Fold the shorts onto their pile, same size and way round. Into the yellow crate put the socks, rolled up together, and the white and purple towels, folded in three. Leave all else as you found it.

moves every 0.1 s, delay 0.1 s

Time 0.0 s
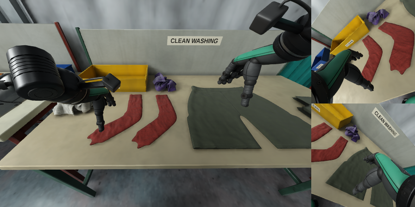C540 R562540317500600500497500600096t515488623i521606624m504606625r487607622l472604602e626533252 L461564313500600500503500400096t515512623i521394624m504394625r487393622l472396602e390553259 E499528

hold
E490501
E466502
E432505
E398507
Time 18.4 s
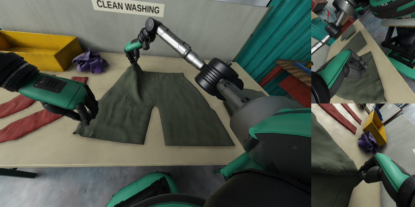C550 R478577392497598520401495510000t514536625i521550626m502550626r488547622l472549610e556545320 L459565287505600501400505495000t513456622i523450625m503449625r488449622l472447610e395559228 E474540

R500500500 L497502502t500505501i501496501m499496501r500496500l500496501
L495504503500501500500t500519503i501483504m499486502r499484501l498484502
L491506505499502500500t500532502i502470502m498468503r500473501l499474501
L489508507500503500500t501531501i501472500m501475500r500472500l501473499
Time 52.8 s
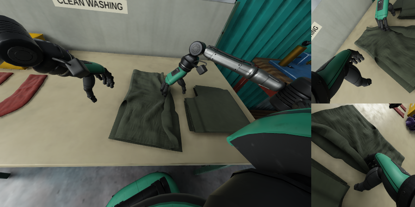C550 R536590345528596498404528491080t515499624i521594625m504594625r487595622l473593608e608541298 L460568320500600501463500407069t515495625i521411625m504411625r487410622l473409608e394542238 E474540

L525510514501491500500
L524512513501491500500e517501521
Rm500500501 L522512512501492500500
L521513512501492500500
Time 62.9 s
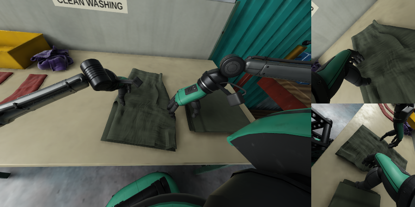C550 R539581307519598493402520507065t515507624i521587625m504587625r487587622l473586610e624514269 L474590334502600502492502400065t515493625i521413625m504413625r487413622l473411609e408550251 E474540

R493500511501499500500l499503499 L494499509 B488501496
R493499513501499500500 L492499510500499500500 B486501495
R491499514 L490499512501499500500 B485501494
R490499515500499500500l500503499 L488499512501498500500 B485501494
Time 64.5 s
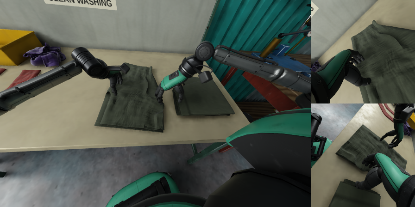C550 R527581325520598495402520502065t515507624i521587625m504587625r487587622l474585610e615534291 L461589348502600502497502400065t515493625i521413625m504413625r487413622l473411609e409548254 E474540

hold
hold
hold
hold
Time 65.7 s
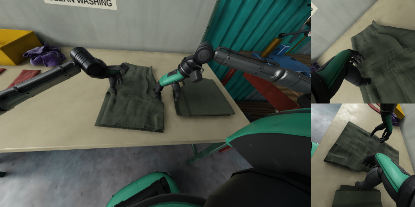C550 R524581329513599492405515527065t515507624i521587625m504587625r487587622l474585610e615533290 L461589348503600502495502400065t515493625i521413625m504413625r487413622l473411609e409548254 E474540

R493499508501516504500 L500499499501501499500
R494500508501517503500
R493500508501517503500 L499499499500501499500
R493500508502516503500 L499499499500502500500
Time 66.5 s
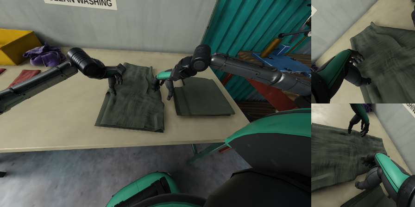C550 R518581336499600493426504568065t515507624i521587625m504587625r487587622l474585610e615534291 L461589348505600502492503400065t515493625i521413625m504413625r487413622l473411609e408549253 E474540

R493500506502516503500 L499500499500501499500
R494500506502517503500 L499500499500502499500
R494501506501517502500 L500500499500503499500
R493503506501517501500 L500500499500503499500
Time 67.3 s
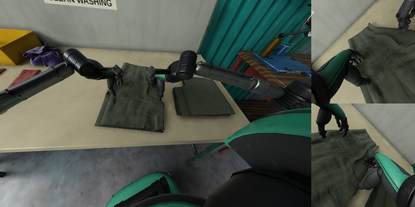C550 R512584341492600498465499594065t515507624i521587625m504587625r487587622l474585610e608543297 L461590347507600502485503401065t515493625i521413625m504413625r487413622l473411609e407549251 E474540

R494514504501515500500 L499503499500503499500
R495512504501513500500e487511508 L499503498500503499500
R496510503501511500500 L500502498
R497507502501508500500 L500501499500502500500
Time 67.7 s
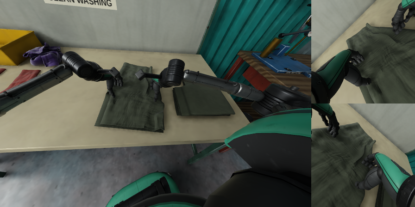C550 R510590343492600501485498599065t515507624i521587625m504587625r487587622l474585610e602550301 L461592346509600501481503402065t515493625i521413625m504413625r487413622l473411609e407550250 E474540

hold
L500500500
R500499500500500500500
hold
R500500500
R500502500 L500502500
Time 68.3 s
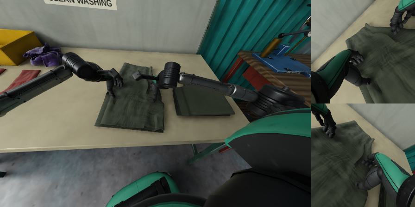C550 R509591344492600502490497600065t515507624i521587625m504587625r487587622l474585610e600552302 L461592346508600501480503402065t515493625i521413625m504413625r487413622l473411609e406551250 E474540

R500505500 L500504500
R500506500 L500505500
R500506499 L500505500
hold
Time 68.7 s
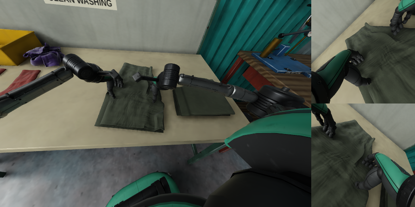C550 R509593344492600502490497599065t515507624i521587625m504587625r487587622l474585610e600552302 L461593346508600501480503402065t515493625i521413625m504413625r487413622l473411609e407551250 E474540

hold
hold
L500502500
L500503500
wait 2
Rt500505500i500495500m500495500r500495500l499501499 Lt500495500i500505500m500505500r500505500l500503500
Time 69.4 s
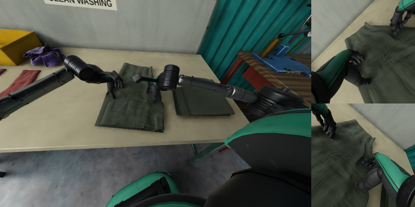C550 R509594344492600502490497599065t515507624i521587625m504587625r487587622l474585610e600552302 L461594347508600501480503402065t515493625i521413625m504413625r487413622l473411609e407552250 E474540

R500502500l499501499
Rt500505500i500495500m500495500r500495500l499501499 Li500505500m500505500r500505500l500503500
R500502500501500500500t500505500i500495500m500495500r500495500l499503498 L500503500501500500500t500495500i500505500m500505500r500505500l500504500
Rt500505500i500495500m500495500r500495500l499503498 Li500505500m500505500r500505500
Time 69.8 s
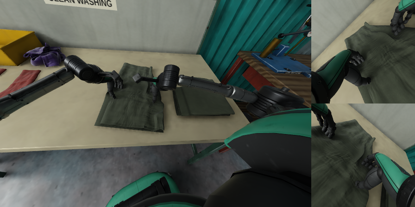C550 R509594344492600502490497599058t515509624i521582625m504583625r487582622l474583611e600552302 L461594347508600501480503402058t515491624i521419625m504418625r488418622l473415609e407552250 E474540

Rt500505500i500495500m500495500r500495500l499504498 Li500505500m500505500r500505500l500504500
Rt500505500i500495500m500495500r500495500l499508498 Lt500495500i500505500m500505500r500505500l500503500
Rt500505500i500495500m500495500r500495500 Li500505500m500505500r500505500l500503500
Rt500505500i500495500m500495500r500495500 Lt500495500i500505500m500505500r500506500l500503500
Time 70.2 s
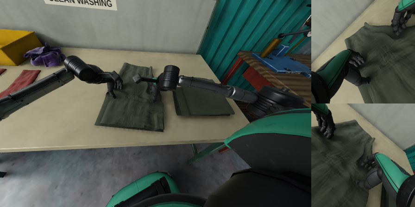C550 R509594344492600503490496599049t515512624i521576625m504578625r487576622l473586610e600553302 L461594347508600502480503402051t515489624i521425625m504423625r488424622l473420610e407552250 E474540

Rt500505500i500495500m500495500r500495500 Lt500495500i500505500m500505500r500506500l500503500
Rt500505500i500495500m500495500r500495500 L500503500501500499500t500494500i500505500m500505500r500506500l500503500
R500502501501500500500t500505500i500495500m500495500r500495500 Li500505500m500505500r500506500l500503500
Rt500505500i500495500m500495500r500495500 Lt500494500i500505500m500505500r500506500l500503500
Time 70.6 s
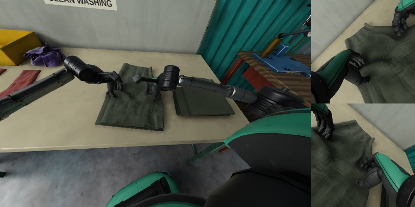C550 R509594344492600503490496599041t515515624i521570625m504572625r487569622l473590609e600553302 L461594346509600502480504402042t515486624i521431625m504428626r488431622l473424610e406552250 E474540

Rt500505500i500495500m500495500r500495500 L499503500t500494500i500505500m500505500r500506500l500503500
Rt500505500i500495500m500495500r500495500 Lt500494500i500505500m500506500r500506500l500504500
R500503500t499505500i500495500m500495500r500495500 Lt500494500i500505500m500506500r500506500
Rt499505500i500495500m500494500r500495500 L500503500501500500500t500493500i500505500m500506500r500506499l500504500
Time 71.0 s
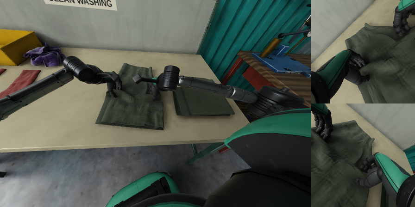C550 R509593344491600504490495599032t516519625i521564625m504567626r487563622l472590609e600553302 L461594346509600503480504402032t515482625i521437625m504433626r488438622l473428610e406552250 E474540

Rt499506500i500495500m500494500r500495500 Lt500493500i500505500m500506500r500506499l500505500
Rt500506500i500494500m500494500r500495500 Lt500493500i500505500m500506499r500506500l500505500
R501503501501500500500t500506500i500494500m500494500r500495500 Lt500493500i500506500m500507499r500505500l500506500
Rt500506500i500494500m500494500r500494500 Lt500492500i500506500m500506500r500505500l500506500
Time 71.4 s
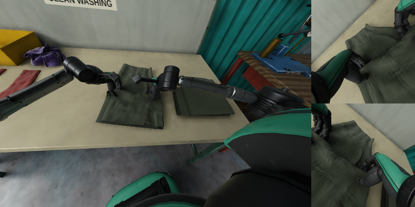C550 R509593344491600504490495599021t515523625i521557626m504562626r487558622l472590609e600553302 L461594346509600503480505402021t515477625i521442626m504440626r488445622l472433610e406552250 E474540

Rt499507499i500494499m500493499r500494500 Lt500492500i500506500m500505500r500506500l500506500
R500504500t499507499i500493499m500493499r500494500 Lt500491499i500507499m500506500r500505500l500506500
Rt499507500i500494499m500493499r500494500 Lt500496499i500508498m500506499r500504500l500506500
Rt499501500i500494499m500494500 L499504500501500500500m500506499l500506500
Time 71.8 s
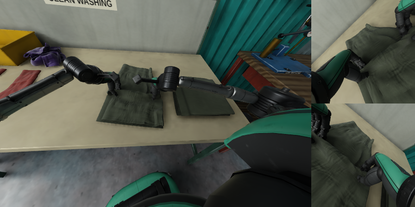C550 R509593344491599505490494599012t515527625i521552626m504555626r487551622l472590609e600553302 L461594346509600504480505402011t515473625i521447626m504446626r487451622l472441610e406552250 E474540

Rm500494499r500497499 Li500503499m500506499l500506499
Rm500494499 Lm500506499l500507499
Rt500513497i499495498m500498498 Lt501485497i499506498m500503498
Rt501523493i498490496m500497497l500499500 Lt502476493i498512495m500505496
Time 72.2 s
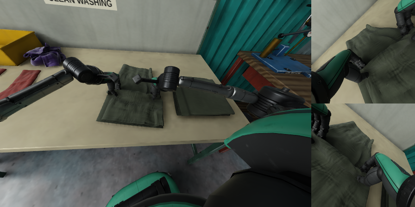C550 R509593344491599505490494599008t515526625i522549625m504549626r487547622l472590609e600553302 L461594346509599505479506402009t515474625i521449626m504450626r487453622l472449609e406552249 E474540

Rt502531490i498486494m500495496 Lt503468489i498516493m500507496l501501500
Rt502528490l500499500
R501502501l500498501 L499502501i499516493
R501500501t503527490i501485493m501493497 L499500501t504470489i498517493m501508496
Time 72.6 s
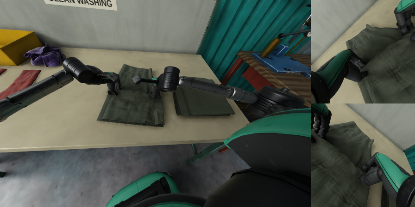C550 R509593344491599505490494599004t515531624i518550625m503550625r487548622l472589609e600553302 L461594346509599505479506402005t514470625i521449626m503449626r487453622l473451609e406552249 E474540

R501496501 L499497501
R501492501l501501500 L499492500t503469489m501509496
R501488500 L499488500
R500485500 L499485500m501509496
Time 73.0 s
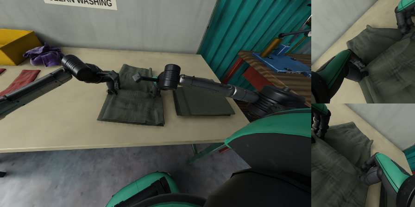C550 R509591344491600505490495599004t516531624i523549625m504550625r487547622l472588610e600552302 L461592346509600504480506402005t515470625i524451625m503450626r487452622l473451609e406552249 E474540

R500484500501500500500 L500484500t503468488m502510495
R500484500 L500484499
R500484500 L500484500
R500484500 L500484500
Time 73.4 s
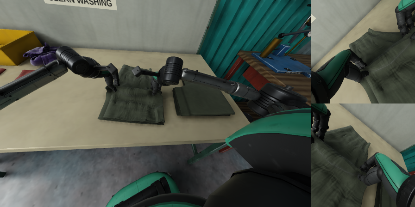C550 R509585344491599505490494599004t516531624i523549625m504550625r487547621l472588610e600551302 L461586346509600504480506402004t516470625i524451625m505450626r487452622l473451609e405549249 E474540

R500485500 L500484500e498490502
R500486499 L500486499
R500488499 L500488500
R500491500 L500491500
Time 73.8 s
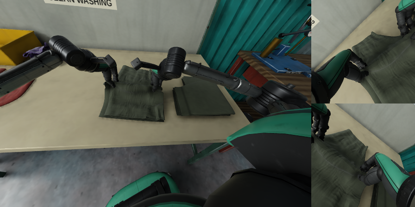C550 R509579344491599505490494599004t516531624i523549625m504550625r487547621l472588610e599549303 L461580346509600504480506402004t516470625i524451625m506450626r487452622l473451609e405546250 E474540

R500494500 L500494500
hold
L500499499
hold
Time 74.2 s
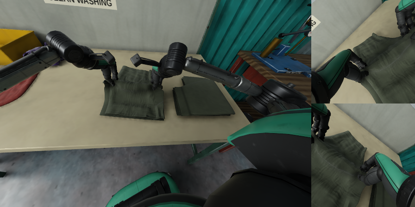C550 R509577344491599505490494599004t516531624i523549625m504550625r487547621l472588610e599549304 L461578346509600504480506402004t516470625i524451625m506450626r487452622l473451609e405545251 E474540

hold
hold
R501500500
hold
R501500500
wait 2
R501496500 L500496500
R501491500 L500491500
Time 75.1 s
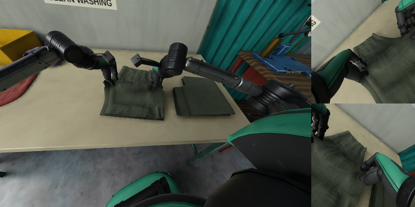C550 R509577344491599505490494599004t516531624i523549625m504550625r487547621l472588610e599549304 L461578346509600504480506402004t516470625i524451625m506450626r487452622l473451609e405545250 E474540

R500486500 L500485500
R500482499 L500482500
R500479499 L499479499
R500478500 L500477499
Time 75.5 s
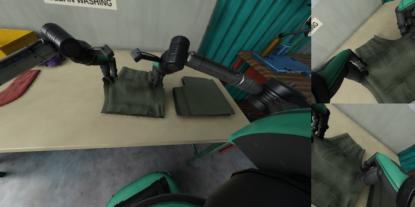C550 R509572344491599505490494599004t516531624i523549625m504550625r487547621l472588610e598548305 L461573346509600504480506402004t516470625i524451625m506450626r487452622l473451609e405543251 E474540

R500477500e495492506 L500477499
R500477500 L500477500
R500477500 L500477500
R500477500t502527490 L500476500
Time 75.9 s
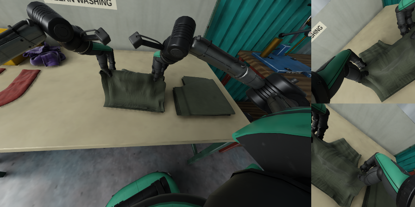C550 R509563344491599505490494599004t516531624i523549625m504550625r487547621l472588610e596545307 L461564346509599504480506402004t516470625i524451625m506450626r487452622l473451609e405539252 E474540

R501477499 L500477499
R501477500 L500477499e502486503
R500478500 L500477500
R500478500 L500478500
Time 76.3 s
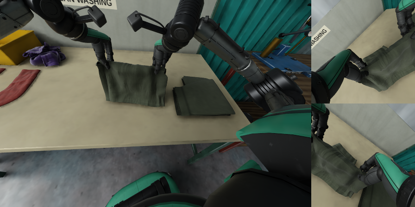C550 R509554344491599505490494599004t516531625i523549625m504550625r487547621l472588610e594543309 L461554346509599504480506402004t516470625i524451625m506450626r487452622l473451609e406535254 E474540

R500479499 L500479500
R500478500 L500478499
R500478500500499500500e495488505 L499477499500499500500
R499478500501498500500e500483503 L499478499501497500500
